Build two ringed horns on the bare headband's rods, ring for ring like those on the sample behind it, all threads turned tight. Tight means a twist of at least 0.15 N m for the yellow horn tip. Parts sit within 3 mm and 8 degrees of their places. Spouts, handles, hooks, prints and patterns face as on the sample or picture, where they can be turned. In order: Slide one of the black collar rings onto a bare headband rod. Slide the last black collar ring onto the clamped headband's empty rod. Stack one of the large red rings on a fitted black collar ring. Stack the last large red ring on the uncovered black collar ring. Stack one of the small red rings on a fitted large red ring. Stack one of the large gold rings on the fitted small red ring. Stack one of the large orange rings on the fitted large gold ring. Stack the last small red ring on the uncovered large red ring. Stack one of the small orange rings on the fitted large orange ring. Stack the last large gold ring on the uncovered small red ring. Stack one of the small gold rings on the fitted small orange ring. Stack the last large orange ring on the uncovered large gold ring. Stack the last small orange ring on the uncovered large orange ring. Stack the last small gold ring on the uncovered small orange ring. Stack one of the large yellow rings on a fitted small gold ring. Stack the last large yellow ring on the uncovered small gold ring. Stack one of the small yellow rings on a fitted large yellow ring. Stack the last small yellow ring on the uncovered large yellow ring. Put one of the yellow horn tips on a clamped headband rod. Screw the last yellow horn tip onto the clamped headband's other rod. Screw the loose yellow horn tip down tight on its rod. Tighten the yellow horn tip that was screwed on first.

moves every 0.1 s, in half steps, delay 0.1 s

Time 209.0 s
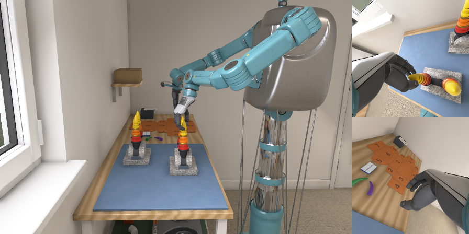C513 R501579680500600500509500600040t515519625i524574626m506574626e563505679 L509579560519596519570473567017t515471624i524438626m507438625e555516507

L498500508500618498500e491472452
L500500508500616500500t502485496e490470458
L502500508502616500500e490470464
L504502508502618498500e490472474
L504502506500616498500e488472486
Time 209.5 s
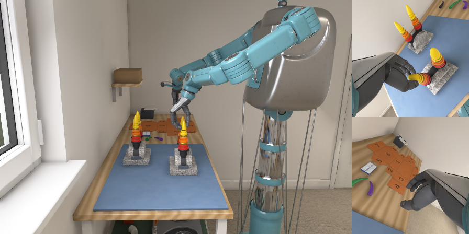C513 R501579680500600500509500600040t515519625i524574626m506574626e563504679 L509579561526596492592473473017t515471624i524438626m507438625e553509495

L506502506500614500500
L508502504500612500500
L508500502500612500500
L508502502500612500500
L508502500498614498500
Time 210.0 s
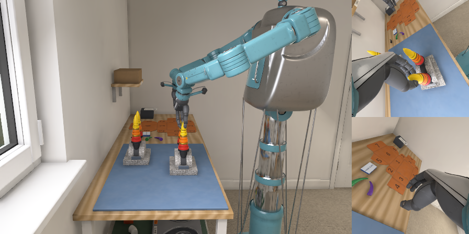C513 R501579680500600500509500600040t515519625i524574626m506574626e563505679 L509579562507596474526473407017t515471624i524438626m507438625e549504495

L508500498498616500500
L508500496500618500500
L508500496500618500500
L506500494498618500500e489488562
L506500492498618500500
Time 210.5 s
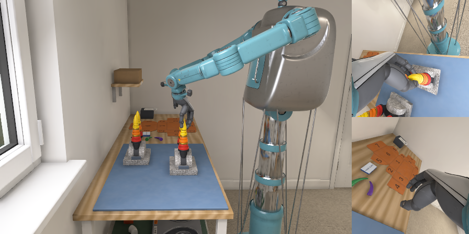C513 R501579680500600500509500600040t515519625i524574626m506574626e563505679 L510579562481596481434473430017t515471624i524438626m507438625e547503507

L504500492500618500500
L502500492500618502500
L500500492500608502500e496486534
L500500494498594502500e496484524
L498500496498562500500
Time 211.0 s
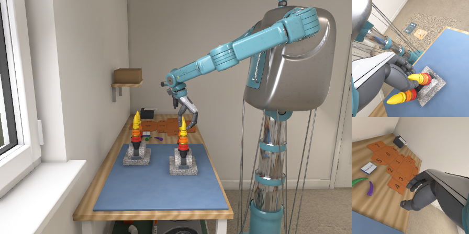C513 R501579680500600500509500600040t515519625i524574626m506574626e563505679 L510579561473596506406472519017t515471624i524438626m507438625e546501520

L498500498500526500500
hold
hold
Lt501491498i499505499m499504499
L500500500500496500500t500498500i500501500m500501500
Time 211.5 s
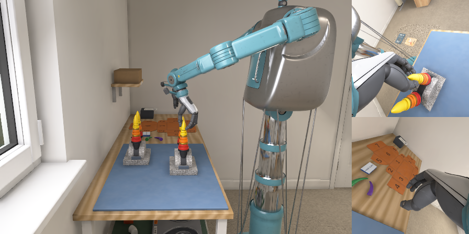C513 R501579680500600500509500600040t515519625i524574626m506574626e563504679 L510579561475596511411472537017t515471624i524438626m507438625e545499521

L500500500500488500500t500501500i500499500m500499500
L500502500500472500500t500502500i500499500m500498500
L500502504500438502500t500502500i500498500m500497500
L500500506500404500500t501502500i500497500m500497500
L500500506500386500500t501502500m500497500
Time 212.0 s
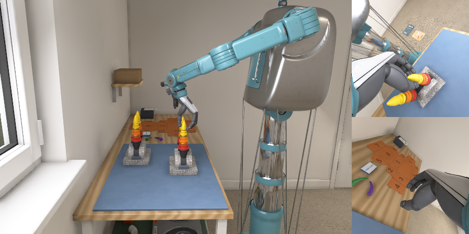C513 R501579680500600500509500600040t515519625i524574626m506574626e563504679 L510579561472596502404472507023t514474624i524436626m506436626e546500520

L498500506500382500500t501501500i500497500m500497500e503508450
L496500506500380500500
L494500506502380500500t500499500
L494500504502382500500i500500499e509504438
L496500502500382500500
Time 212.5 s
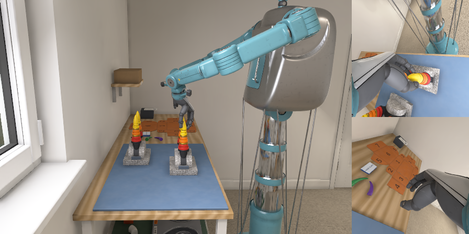C513 R501579680500600500509500600040t515519625i524574626m506574626e563505679 L510579562484596477447472420027t515474624i524432626m506432626e547503508

L494498500500384498500
L496500500502386498500
L494500500502386500500e516516462
L496500498500386500500
L496500496500384500500
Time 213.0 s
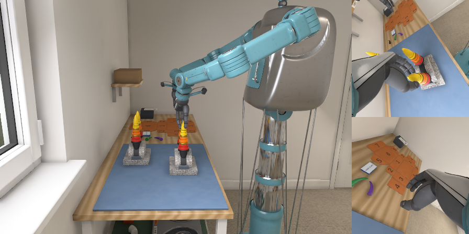C513 R501579680500600500509500600040t515519625i524574626m506574626e563504679 L509579561512596475541473413026t515474624i524433625m506432626e550504496

L496500494500382500500
L496502496502380500500
L498500496500380500500
L500500494500382500500
L500500494500382500500e508526538
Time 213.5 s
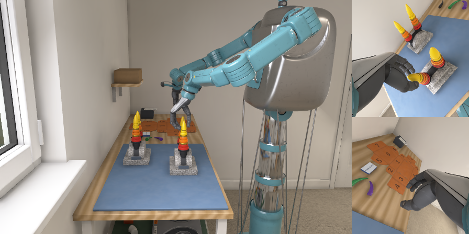C513 R501579680500600500509500600040t515519625i524574626m506574626e563505679 L509579561528596498596472493026t515474624i524433625m506432626e554511495

L502502494500380500500
L502500494498380500500e501516552
L506500496498382500500
L506500498498382500500
L508502498500382500500e507512560
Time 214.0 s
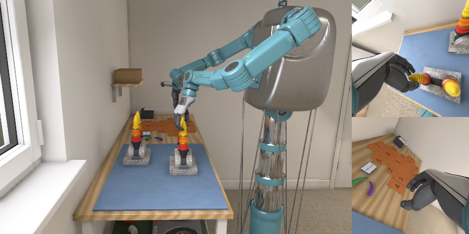C513 R501579680500600500509500600040t515519625i524574626m506574626e563505679 L509579560515596524553472580026t515474624i524433625m506432626e556517507

L506500500500382500500
L506500500498392500500
L506502502498406500500e500494542
L504500502498438500500
L500498500500474500500
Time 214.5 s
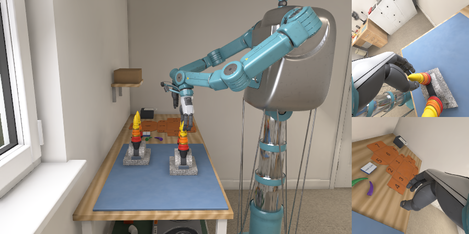C513 R501579680500600500509500600040t515519625i524574626m506574626e563505679 L510579560490596526466472590026t515474624i524433625m506432626e557519521

hold
L500500498500500500500
hold
Lt500495500i500504500m500505500
L500500500500502500500m500506500
Lt500499500i500504500m500506500
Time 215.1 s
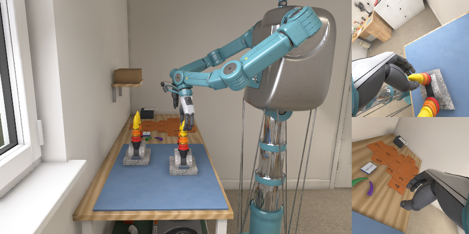C513 R501579680500600500509500600040t515519625i524574626m506574626e563504679 L510579560489596525461472588023t515473625i524435625m506435626e557518522

Lt500501499i500504500m500506499
L500502500500506500500i500505500m500506499
L498502500500518500500i500505500m500501500
L496500500500540500500t500493499i499501499m500502499
L494500502502576502500t501486497i499502498m500504498e492494462
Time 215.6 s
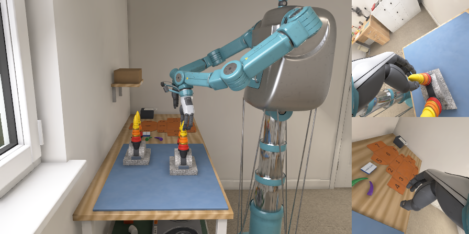C513 R501579680500600500509500600040t515519625i524574626m506574626e563504679 L510579560491596526469473591020t515474624i525439626m506440626e557518521

L492500500502604502500t501482496i498505498m500507497
L492500500500614500500i499507498m499508496
L492500502500616500500t500486496m499509496
L492500504500618500500e489480440
L494500506502618500500e487474442
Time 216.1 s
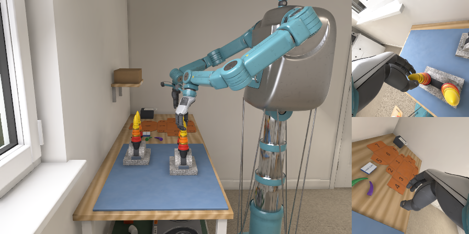C513 R501579680500600500509500600040t515519625i524574626m506574626e563504679 L509579560515596523555473579017t516471624i524438625m506439625e555516510

L496500506502616500500
L498500508502616500500
L500500508500618500500e490470460
L502500508500618500500e488468468
L502500508500616498500e488470478
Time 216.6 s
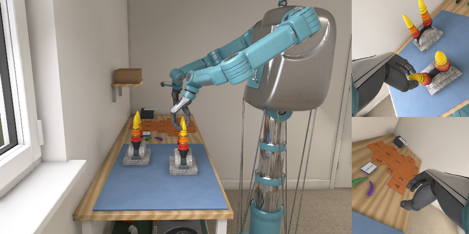C513 R501579680500600500509500600040t515519625i524574626m506574626e563504679 L509579561527596497596473491017t516470624i524438625m505439625e552510497

L504500508500616498500e488474490
L506500506500614500500e488476498
L508500504502612500500
L508500504500612498500
L508500502500612498500
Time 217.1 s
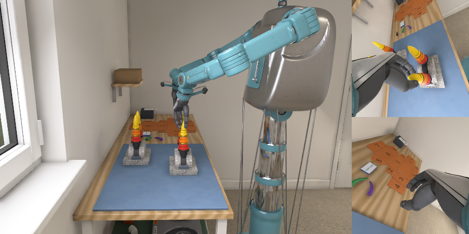C513 R501579680500600500509500600040t515519625i524574626m506574626e563505679 L509579561512596476543473414017t515470624i524438625m505439625e549503494

L510500500500614500500
L510500498500616500500
L510500498498618500500
L510502496498620500500
L508500494498620500500e489488562
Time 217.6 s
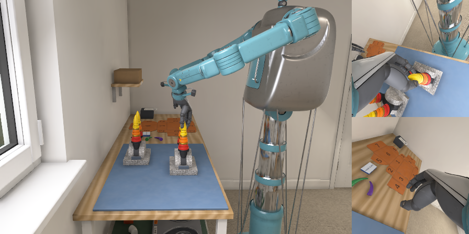C513 R501579680500600500509500600040t515519625i524574626m506574626e563505679 L509579562485596477448473419017t515470624i524438625m505439625e547503505

L506500492498618500500e491486560
L504500492498618500500e497486554
L502500490498614500500e499488544
L500500492500604502500
L500500492500586502500
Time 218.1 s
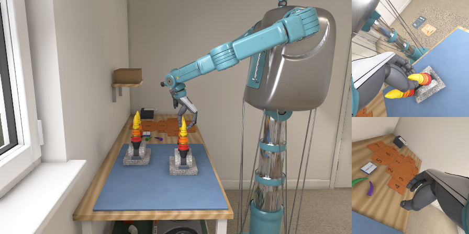C513 R501579680500600500509500600040t515519625i524574626m506574626e563504679 L510580561473596502404473503017t515471624i524438625m505440625e545500519

L500500494498550500500
L500500498498518500500
hold
hold
Lt500490498i499505499m500505498
L498500498500496500500t500497499i500501499m500502499
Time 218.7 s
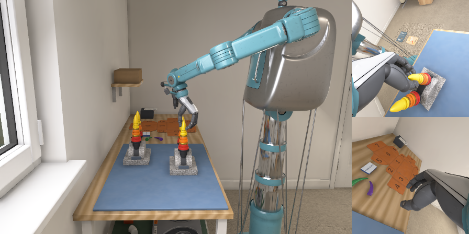C513 R501579680500600500509500600040t515519625i524574626m506574626e563505679 L510580561474596510410472533017t515471624i524439625m505440625e545500521

L500500498500486500500t500501500i500499500m500499500
L500500500500472500500t500501500i500499500m500498500
L500500502500438502500t501502500i500498500m500498500
L498500506500404502500t501502500i500497500m500497500e500506474
L498500508500388500500t501502500i500497500
